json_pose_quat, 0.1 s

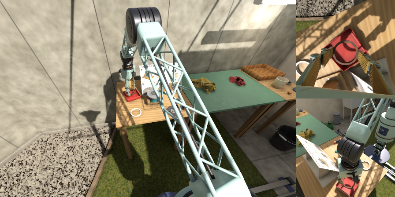R 973 192 76, 0 0 -100, 87 -50 0, 92. Base. Camera 62 194 778, 73 -14 -67, -19 -98 0
{"arm": {"position": [0.973, 0.192, 0.076], "rotation": [0.000, -0.865, -0.502, 0.001], "gripper": 0.092}, "base": [0.000, 0.000, 0.000]}

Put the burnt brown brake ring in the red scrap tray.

{"arm": {"position": [0.974, 0.191, 0.055], "gripper": 0.083}}
